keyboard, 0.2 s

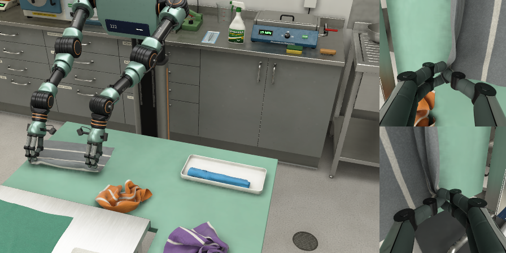R -624 1002 1293, -14 80 -58, -22 -60 -77, 0, tips 0 -6 145, 12 0 145, -12 3 147. L -368 985 1229, -16 89 -43, 24 46 85, 0, tips 0 9 144, 12 -2 145, -12 -2 144. Base. Camera 1884, 1 55 84, 100 -1 0

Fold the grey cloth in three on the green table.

R> a1 f1 s1 L> f1 s1
